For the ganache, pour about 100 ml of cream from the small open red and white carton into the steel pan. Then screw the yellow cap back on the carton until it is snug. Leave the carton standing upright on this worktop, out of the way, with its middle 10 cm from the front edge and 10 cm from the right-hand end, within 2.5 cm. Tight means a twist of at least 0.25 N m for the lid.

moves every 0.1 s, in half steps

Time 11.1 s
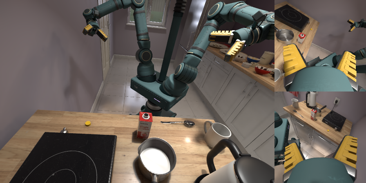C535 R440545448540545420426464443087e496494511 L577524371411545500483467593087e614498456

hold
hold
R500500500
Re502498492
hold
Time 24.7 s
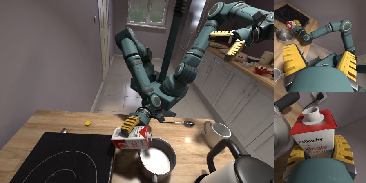C535 R501594314455511412464407507053e489537414 L577524371411545500483467593087e614498456

R497506501507500535500
R497506501507500535500
R499504502507500531500
R497500501503502524500
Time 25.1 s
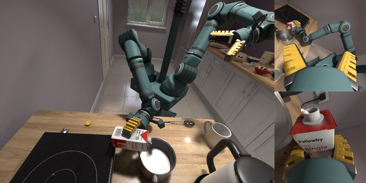C535 R501596314453504412487401502053e493537412 L577524371411545500483467593087e614498456

R500498500502500517500
R500498500502500510500
R500498500502500505500
R500496500501500503500
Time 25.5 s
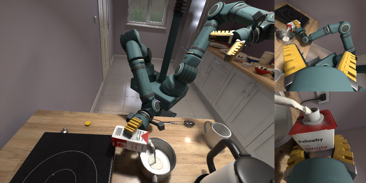C535 R501596314452501412496400501053e494538411 L577524371411545500483467593087e614498456

R500496500501500503500
R500496500501500503500
R500498500501500503500
R502498501501500503500
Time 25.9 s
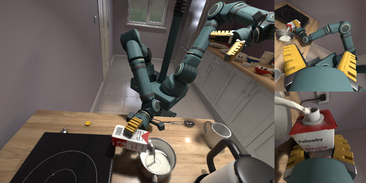C535 R501595314452501412499400500053e495537411 L577524371411545500483467593087e614498456

R502498501
R500496500499500502500
R500496500500500504500
hold
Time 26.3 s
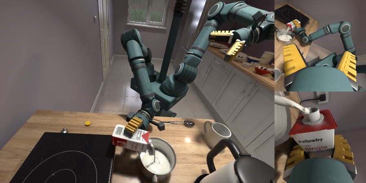C535 R501595314452500412501400500053e495537411 L577524371411545500483467593087e614498456

R500498500501500503500
R500498500
R500496500501500503500
hold
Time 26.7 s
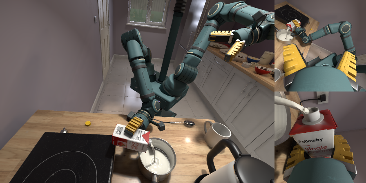C535 R501594314452499412502400499053e496537411 L577524371411545500483467593087e614498456

R500498500501500503500
R500498500501500503500
hold
R500498500499500502500
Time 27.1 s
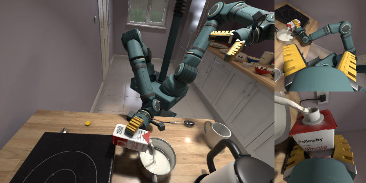C535 R501594314452499412504400499053e496536412 L577524371411545500483467593087e614498456

R500498500500500504500
R500498500
R500496500501500503500
hold
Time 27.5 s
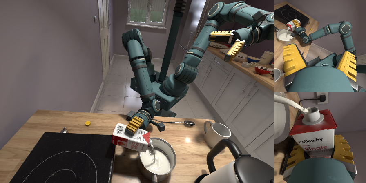C535 R501594314452498412507400499053e496536411 L577524371411545500483467593087e614498456

hold
R500502500499500497500
R500506500498500490500
R500510500497500480500
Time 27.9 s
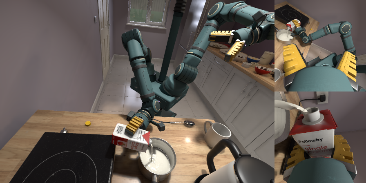C535 R501594314452499412504400499053e496536411 L577524371411545500483467593087e614498456

R498510499494500472500
R498506499494500468500
R500500500493500465500
R502494501492500462500
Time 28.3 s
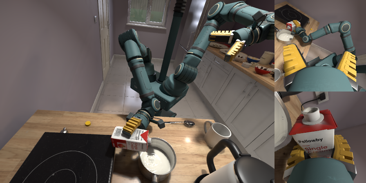C535 R501595314453506412482402503053e492537412 L577524371411545500483467593087e614498456

R504492500494500463500
R504494500494500468500
R504496500494500472500
R503498499497500480500
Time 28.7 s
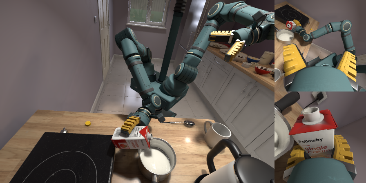C535 R502594314455513412459409508052e488537414 L577524371411545500483467593087e614498456

R503500499497500487500
hold
R500500500
hold
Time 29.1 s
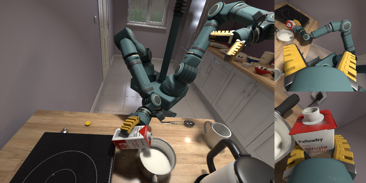C535 R502594314456514412454412509052e487537414 L577524371411545500483467593087e614498456

hold
hold
R500500500501500503500
R497500501503500508500
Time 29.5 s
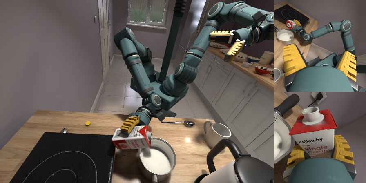C535 R502594314456514412455411509052e487537414 L577524371411545500483467593087e614498456

R497500501503500515500
R496500500504500522500
R497504501505500530500
R497506501507500535500
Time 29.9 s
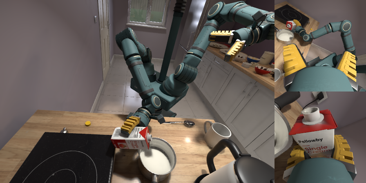C535 R501595314454510412469405506052e489537413 L577524371411545500483467593087e614498456

R497506501507500535500
R497502501507500535500
R499496502506500532500
R502492501505500530500
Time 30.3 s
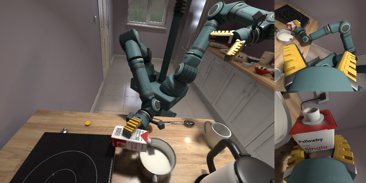C535 R501595314452502412494400501052e494537412 L577524371411545500483467593087e614498456

R503490499504500522500
R501490498502500517500
R500492500502500510500
R500496500502500505500
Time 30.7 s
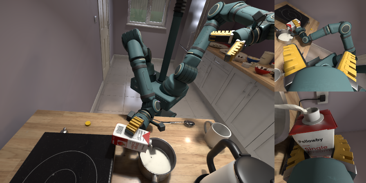C535 R501593314452498412507400499052e496536411 L577524371411545500483467593087e614498456

R502498501501500503500
R500498500501500503500
R500498500501500503500
hold
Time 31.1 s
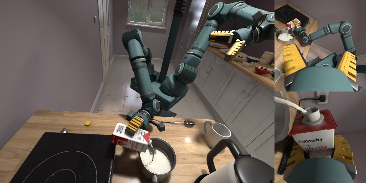C535 R501593314452497412509400498052e497536411 L577524371411545500483467593087e614498456

hold
hold
R500504500498500495500
R500508500497500485500
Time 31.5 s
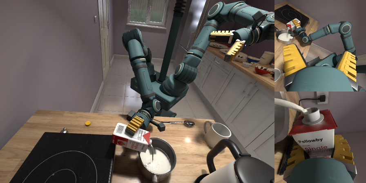C535 R501593314452498412508400498052e496536411 L577524371411545500483467593087e614498456

R497512501495500475500
R497512501495500470500
R499508502493500465500
R500500500493500465500
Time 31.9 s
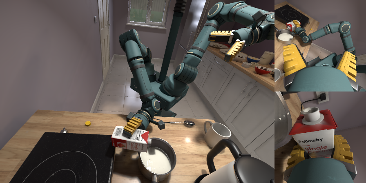C535 R501596314452504412487401502052e493538412 L577524371411545500483467593087e614498456

R501494498493500465500
R503492499493500465500
R504494500494500468500
R504496500496498473500
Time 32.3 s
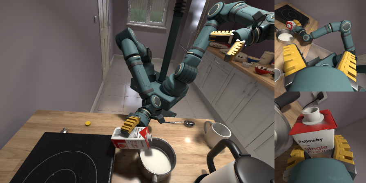C535 R501594314454512412463407507052e488537414 L577524371411545500483467593087e614498456

R503498499496498482500
R503498499497500487500
hold
hold
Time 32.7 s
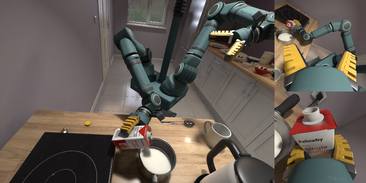C535 R502594314456515411454412508052e486537414 L577524371411545500483467593087e614498456

R500500500
hold
hold
hold
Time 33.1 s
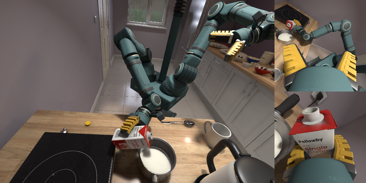C535 R502594314456515411454412508052e486537414 L577524371411545500483467593087e614498456

R502498501500500496500
R503498499498500490500
R505496498497500485500
R507494499496500478500
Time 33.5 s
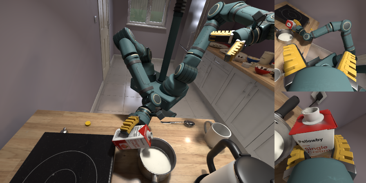C535 R502594313457516411449415509052e486538415 L577524371411545500483467593087e614498456

R512494499493500469500
R513494500493500465500
R514494507492498462500
R514494516494496463500
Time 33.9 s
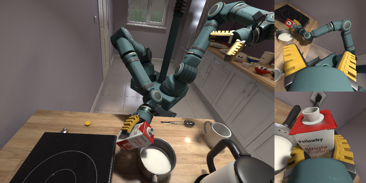C535 R505593314462522410430430513052e482538416 L577524371411545500483467593087e614498456

R511494531494496463500 L496504495502502496500
R510494541495494461500 L491510486504504493497
R511496548497494462500 L482518470507506486500
R510496555497494462500 L473526457509508478494
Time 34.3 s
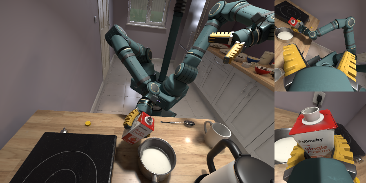C535 R507592322472528408413452512052e473536422 L576526368413550504484465592087e614497451

R509498556496492464500 L461534446510510472500
R507498556496492464500 L453540439509512469496
R509496556495492461500 L441544436509512466500
R510498555497492462500 L434544436507514465495
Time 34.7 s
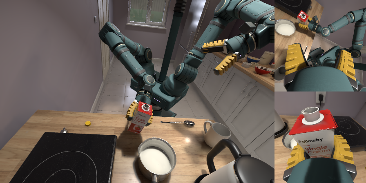C535 R510591334485531406403478508052e463536431 L566534356427567515484462591078e611492432

R509510548496494469500 L427542442502514465500
R507524539496496473500 L419542444497514467496
R506544528497496480500 L409542449494514468500
R501560516499496488500e480548492 L404540455492512471496
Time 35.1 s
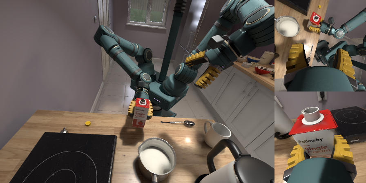C535 R511596342495531405400498505052e455542435 L549543344448582522485466593071e606492411

R501570507500498496500 L400538462489512474500
R501570503 L398536470487512477496
R500558500 L395534477483512480500
R500542500 L391532484482514482496
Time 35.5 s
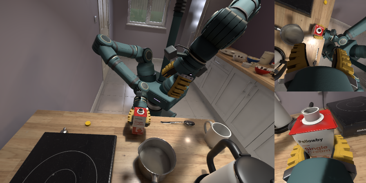C535 R511609343496531405400500504052e453553431 L528551338465592519489476596065e599496393

R500524500 L389532492482514486500
R500512500 L390530499483512489496
R500506500 L389530506482512491500
L390530513482512491496
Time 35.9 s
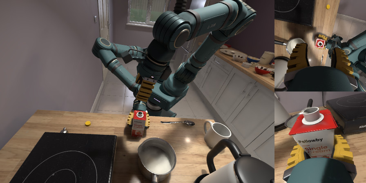C535 R511613343496531405400500504052e452556430 L505558337475596510497489599060e586501380

L392528518481512493500
L391528524482512495496
L394528531483512498500
L396528536483512498496
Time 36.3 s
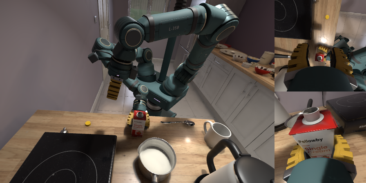C535 R511613343496531405400500504052e452556430 L482564342480598500506501600055e569506374

L400528541482512500500e423524496
L401530543484512501496e424526499
L412542540488510501500e426530500
L425554531493508496497
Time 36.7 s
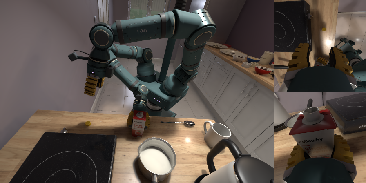C535 R511613343496531405400500504052e452556430 L462571350481598492514511598050e553512374

L448574518497506492500
L463590506504504488500
L475604496507502486500
R500500500 L481608493509500482497
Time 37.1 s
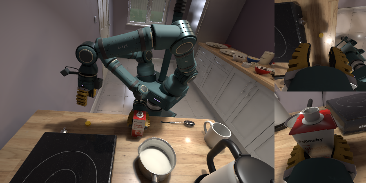C535 R511613343496531405400500504052e452556431 L452589352489599494518508598049e539522372

L486598493508500484500e452564480
L489586494509500487500
L494564495507500490500
L495540497503500495500
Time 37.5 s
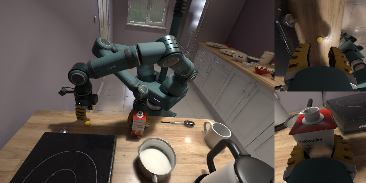C535 R511613343496531405400500504052e452556431 L450607351499600500518500598047e530534369

L496516498
L500504500500500500500
hold
L500500500
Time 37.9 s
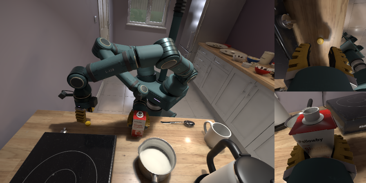C535 R511613343496531405400500504052e452556431 L450609351500600500518500598047e529535369

L500502500500500500497
L500512500
L500524500
L498540499
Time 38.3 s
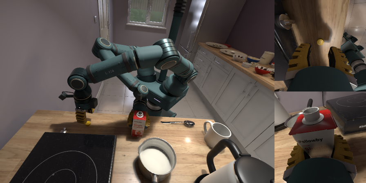C535 R511613343496531405400500504052e452556431 L450611351500600500518500598046e528536368

L501550498500500500496
L501550498
L501540498
L500524500
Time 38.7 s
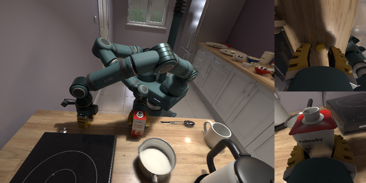C535 R511613343496531405400500504052e452556431 L450621351500600500518500598044e526540367

L500516500
hold
hold
L500500500500500500473
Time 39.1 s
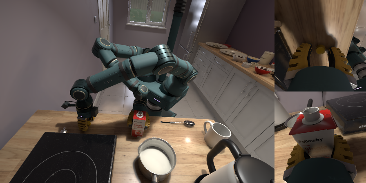C535 R511613343496531405400500504052e452556431 L450623351500600500518500598044e526541367

hold
L500500500
hold
hold
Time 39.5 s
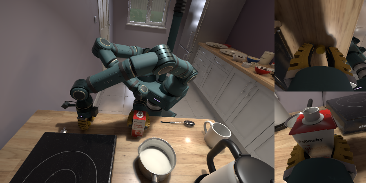C535 R511613343496531405400500504052e452556431 L450623351500600500518500598024e526541367

hold
L500500500500500500492
hold
L500500500
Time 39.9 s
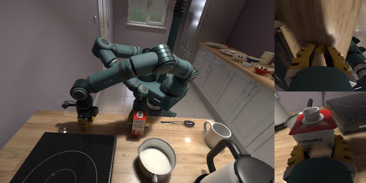C535 R511613343496531405400500504052e452556431 L450623351500600500518500598022e526541367

L500490500500500500496
L500476500
L504454500500498500500e513480500
L509436500500496500500e520470501
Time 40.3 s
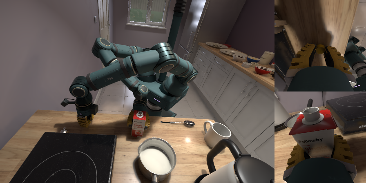C535 R511613343496531405400500504052e452556431 L450618351500600500518500598022e527539368

L515416497500494500500e529458506
L522406498500490500500e533450510
L530400498501486498500e539446511
L539402498501484498500e544446511
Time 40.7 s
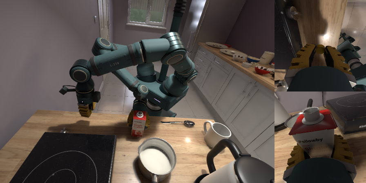C535 R511613343496531405400500504052e452556431 L455599350500600500511500599022e534529369

L547414495500484500500
L557430494500484500500
L573452490501484498500
L586468491501482498500
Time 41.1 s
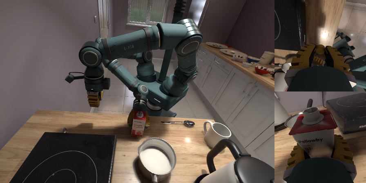C535 R511613343496531405400500504052e452556431 L466584349500600500499500600022e546518371

L598486490500482500500
L602498490500484500500
L606502487501484498500
L605502489501484498500e581468513
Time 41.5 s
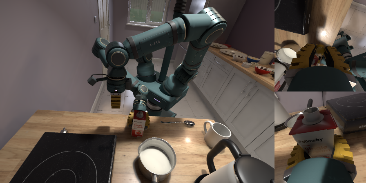C535 R511613343496531405400500504052e452556431 L488582347500600500487500599022e564508374

L602504490501486498500
L596506489500486500500
L574506491500488500500
L553508494501492498500
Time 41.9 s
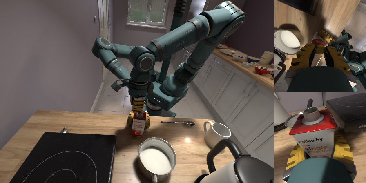C535 R511613343496531405400500504052e452556431 L507583345499600500477500597022e578503378

L531508496501496498500
L514508498
hold
hold
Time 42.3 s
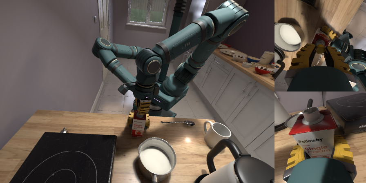C535 R511613343496531405400500504052e452556431 L511585344500600500475500597022e580502379

hold
L500506500
L500512500
L500518500
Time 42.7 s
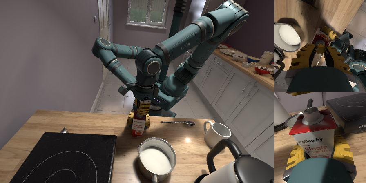C535 R511613343496531405400500504052e452556431 L511586344500600500475500597022e580502379

L500522500
L502522501
L502518501
L500512500
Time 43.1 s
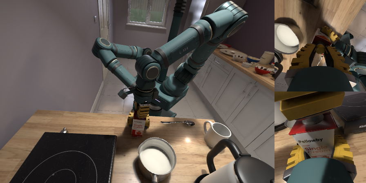C535 R511613343496531405400500504052e452556431 L511590344500600500475500597022e579503378

hold
L500502500
L500502500500500500504
hold
